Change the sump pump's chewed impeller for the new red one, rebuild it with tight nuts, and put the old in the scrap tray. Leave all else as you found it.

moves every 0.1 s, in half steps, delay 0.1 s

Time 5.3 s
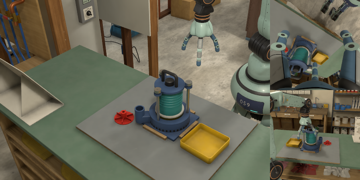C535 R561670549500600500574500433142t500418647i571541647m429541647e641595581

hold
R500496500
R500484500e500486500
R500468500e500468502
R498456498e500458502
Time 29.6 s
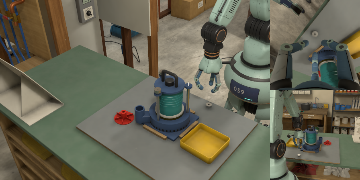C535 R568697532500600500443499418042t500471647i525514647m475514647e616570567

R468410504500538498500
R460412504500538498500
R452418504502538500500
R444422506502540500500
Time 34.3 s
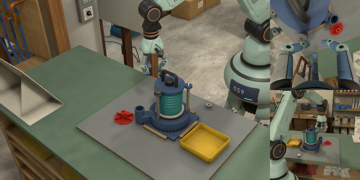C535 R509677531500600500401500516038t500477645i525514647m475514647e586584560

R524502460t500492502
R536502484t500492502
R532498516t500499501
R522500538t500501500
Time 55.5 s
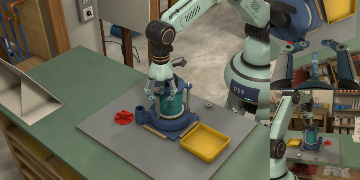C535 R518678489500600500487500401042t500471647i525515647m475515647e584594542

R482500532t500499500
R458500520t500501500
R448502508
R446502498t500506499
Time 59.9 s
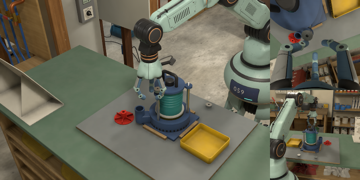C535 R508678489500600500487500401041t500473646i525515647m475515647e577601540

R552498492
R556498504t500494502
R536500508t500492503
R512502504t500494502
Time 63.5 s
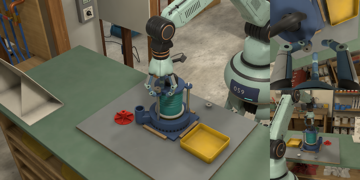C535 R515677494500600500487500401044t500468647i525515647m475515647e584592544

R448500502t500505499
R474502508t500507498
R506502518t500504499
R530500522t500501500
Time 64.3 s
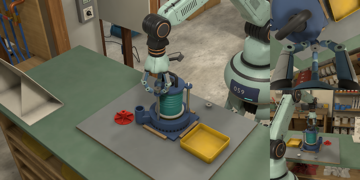C535 R513677499500600500458500409025t500480647i518510647m482511647e583592546

R500500500500522500500t500504498i494497497m506496497
Rt500506496i490497495m507495495
Ri491496496
Rt500507497i490496496m508495496
Rt500505498i492497497m506496497
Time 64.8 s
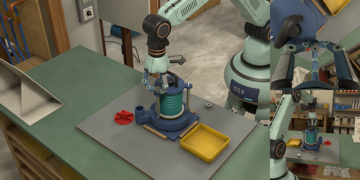C535 R513677499500600500449500414022t500481646i518509646m484510646e583592546

Rt500504499i493498498m505497498
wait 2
R498498500500456500500
R498498500500412500500
R498498500500396500500
R498496500500394500500t500506498i492496496m507497497
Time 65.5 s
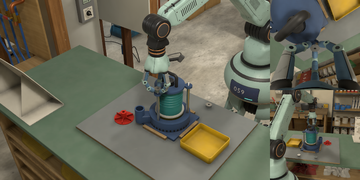C535 R513677498500600500478500402023t500480646i517509646m483509646e583592546

R500496500502394500500i491495496m508496497
R500498500502394502500t500507497m509496496
R500500500500394500500
R500498500500400500500
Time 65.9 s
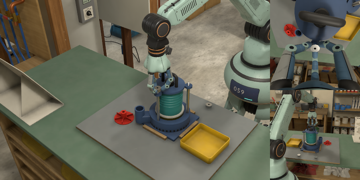C535 R513677499500600500554500416022t500481646i517509646m483510646e583592546

R500498500500438500500t500506498m509495496
R500498500500476500500
R500500500t500504498i492496496m507496496
Rt500503498i494497497m506497497
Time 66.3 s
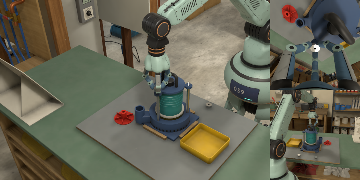C535 R513676499500600500587500451022t500481646i517509646m484510646e583592546

R500498500
R500480500m506497498
R502460502t500504499
R512446512500504500500
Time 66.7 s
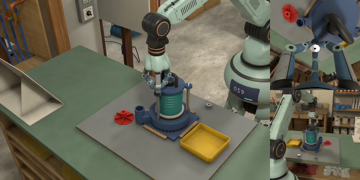C535 R513673499500600500587500451022t500481646i517509646m483510646e584591546

R526438528500508500500
R546442548500510500500t500505498i493497497m507497497
R561454565500510500500i492496496m508496496
R569472571500510500500t500506497i491496496m509496496
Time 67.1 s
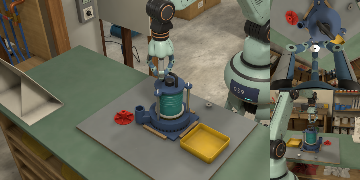C535 R518663504500600500585500447022t500481646i517509646m483510646e590584552

R571488573500512500500
R571504575502512498500
R569518575502510498500
R565536571502510498500
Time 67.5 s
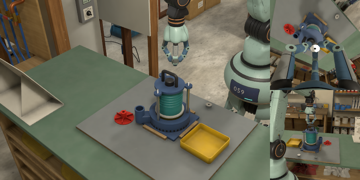C535 R535660522500600500579500439022t500481646i517509646m484510646e610572565

R563550567500510498500
R555564558500510500500
R548574552502512500500
R540586544502512498500
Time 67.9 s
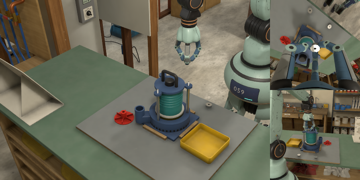C535 R548672536499600499574500433022t500481646i517509646m484510646e618569571

R532590534500510500500
R526596526500510500500
R520600520500512500500
R512602514502512500500
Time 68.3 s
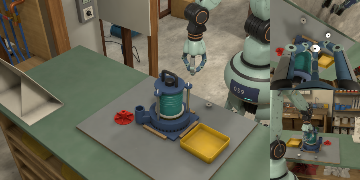C535 R554690543500600500569500428022t500481646i517509646m484510646e615570569

R508600510502510500500
R504594504500506500500
R500582502500504500500
R500558500
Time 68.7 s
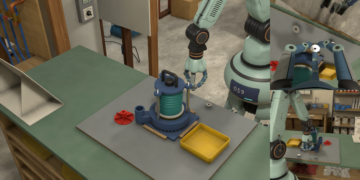C535 R556711545500600500564500423022t500481646i517509646m484510646e600576563

R502536500
R502516500
R500504500t500503499i493498497m507497497
hold
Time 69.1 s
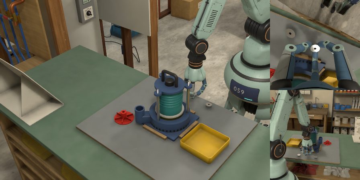C535 R557721546500600501563500422022t500481646i517509646m484510646e593580560

hold
R500514500
R500526500
R500528500
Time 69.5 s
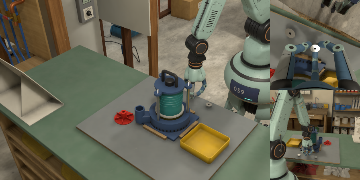C535 R557723546500600500563500422022t500481646i517509646m484510646e590582558

R500520500t500503499i495498498m505498498
R500512500t500501500i498499500m502499500
Rt500499500i501501500m499501500
Rt500497500i503502500m497502500
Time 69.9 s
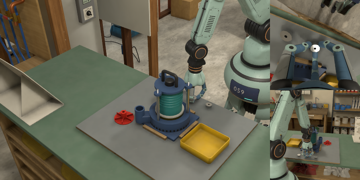C535 R557726546500600501563500423023t500481646i517509646m483510646e588583557

Rt500495500i504503500m495503500
Rt500493500i506504500m494503500
Ri504503500
hold
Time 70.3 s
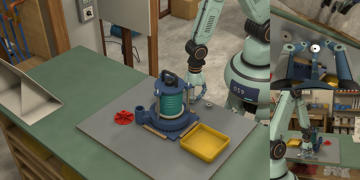C535 R556726545500600500563500423032t500476646i521512646m479513646e588583557

hold
hold
R500478500
R500454500500502500500t500503499i496498499m504497499
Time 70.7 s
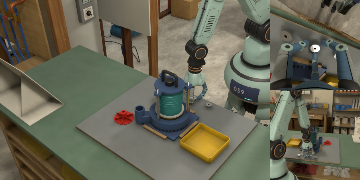C535 R556725545500600500563500423038t500473646i523513646m476514646e590582558

R500428500500506500500t500499500i500501500m499500500
R498410498500510500500t500503499i496498499m504498499
R494396494500512500500t500498501i501501501m499501501
R492392490500514500500t500502499i497498499m504498499
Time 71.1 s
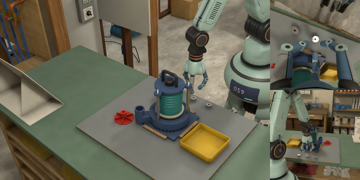C535 R556709545500600500559500419035t500474646i521513646m478513646e600576563

R488394486500514500500t500505499i493496498m507496498
R482394480500512498500t500499500i501500500m499500500
R474398474500512498500t500501500i498499500m502499500
R468400468500514498500t500497502i505503502m495503502
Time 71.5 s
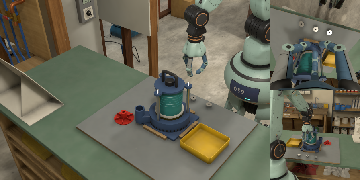C535 R552683541500600500550500413030t500475646i519511645m480511645e617569570

R462406460500514500500t500499501m497502501
R454416452500512500500
R447426442500512500500
R439438433500514498500
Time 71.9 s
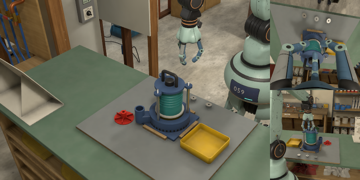C535 R544666532500600500542500409035t500474647i522513647m478513646e617569570

R433456427498514498500
R431476427498512500500
R441494437500510500500
R456508454500508500500
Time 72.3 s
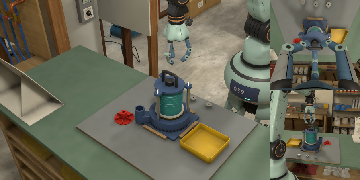C535 R531657517500600500533500406036t500474647i522513647m478513646e605574562

R476518476
R492520492
R500512500
hold
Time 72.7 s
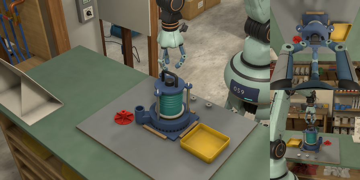C535 R526661513501600500530500405036t500474647i522513647m478513646e598578557

hold
hold
hold
R500514500
R502528500
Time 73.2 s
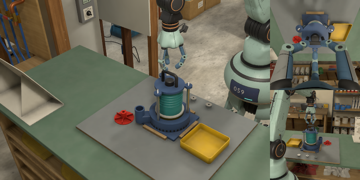C535 R526662513500600500530500405036t500474647i522513647m478513646e598578557

R502540500
R500542500
R500534500
R500522500
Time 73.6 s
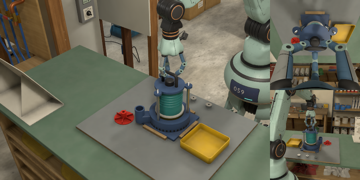C535 R527670513500600500530500405036t500474647i522513647m478513646e597579556

hold
R500504500
hold
Rt500505500i496497500m504497500
hold
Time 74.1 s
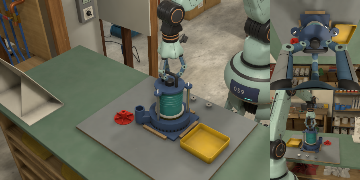C535 R527671513500600500530500405036t500474647i522513647m478513646e596579556

Rt500505500i496497500
Rt500505500i495498500m504498500
Rt500505500i495498500m504498500
Rt500505500i495498500m504498500
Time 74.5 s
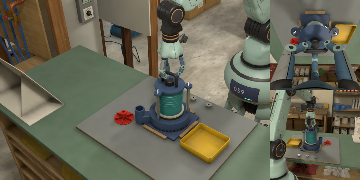C535 R527671513500600500530500405024t500481647i517510647m482510647e596579556

Rt500505500i495497500m504498500
Rt500505500i496497500m504498500
Rt500505500i495497500m504498500
Rt500505500i495497500m504497500
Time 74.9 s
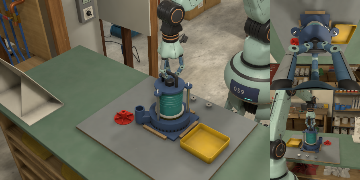C535 R527671513500600500530500405012t500487647i512507647m487508647e596579556

Rt500506500i495497500m505497500
Rt500506500i495497500m505497500
Rt500507499i495497499m501500499
Rt500505497i495497497m505497497
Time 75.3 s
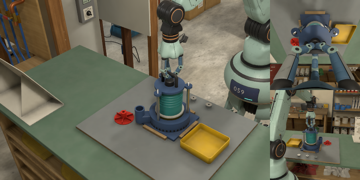C535 R527671513500600500530500405003t500492648i506504647m489506647e596579556

Rt500510494i489493492m513493492
Rt500515490i482490486m520488487
Rt500513491i485491488m518490488
Rt500511494i487492492m514492491
Ri488492492
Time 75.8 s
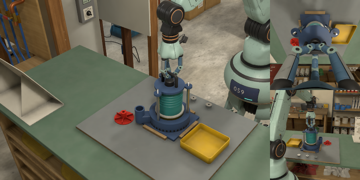C535 R527672513500600500530500405000t500493646i504503645m492505646e596580556

hold
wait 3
R500494500
hold
hold
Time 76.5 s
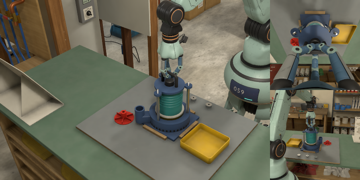C535 R526671513500600500530500405000t500493646i504503646m492505646e596580556

hold
R502476500
R502456500
R500436502
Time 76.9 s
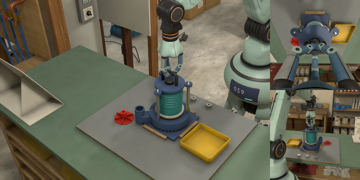C535 R526669513500600500530500405000t500493646i504503646m492505646e597579556

R496424508t500512493i486491490m516491490
R484420524t500514492i484490488m518490488
R468428542t500515491i482489487m519489487
R451450562
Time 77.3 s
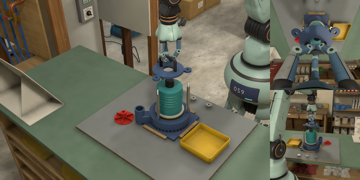C535 R524653516500600500530500405000t500493646i504503645m492505646e599577559

R441472573t500515491
R439498579
R441518577
R443540572
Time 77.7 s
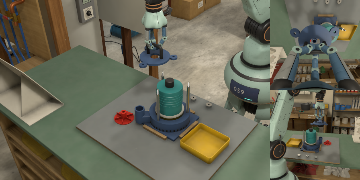C535 R510651534501600500530500405000t500493646i504503645m492505646e591580563

R449556566
R458572556500502502500
R464580546
R472588536
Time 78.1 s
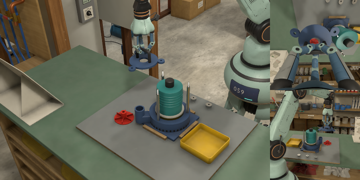C535 R501664545501600500530499405000t500493646i504503645m492505646e585583565

R478592528
R484596522
R488596518
R492598512
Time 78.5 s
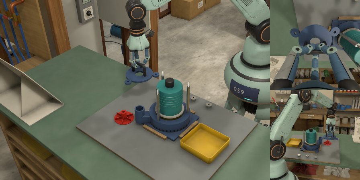C535 R496688551501600500530500404000t500493646i504503645m492505646e574591566

R494596506
R498588502
R500576500
R502552500
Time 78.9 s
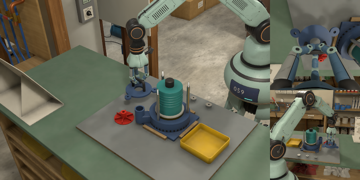C535 R495708552500600500530500404000t500493646i504503645m492505646e567598565

R502530500
R500512500
hold
hold
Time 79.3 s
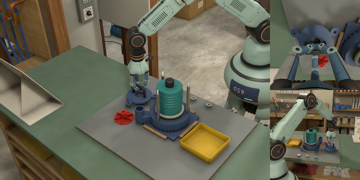C535 R495713552500600500530500405000t500493646i504503645m492505646e566600565

hold
R502508500
R502522500
R500524500
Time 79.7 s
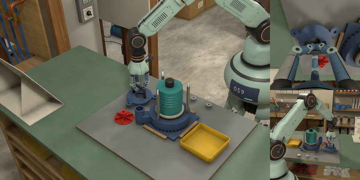C535 R495714552500600500530500404000t500493646i504503645m492505646e565601565

R500522502i483489487
R500512502t500507495i490494492m511493492
Rt500493499i505502499m497501498
Rt500483501i516508501m487507501
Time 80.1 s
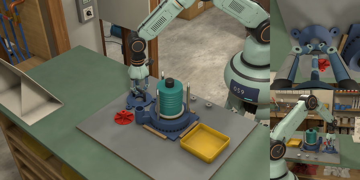C535 R495718552500600500530500404000t500493646i505503645m492504646e563603564

Rt500483501i516509502m486508501
Rm486508501
Rm494504501
Rt500499500
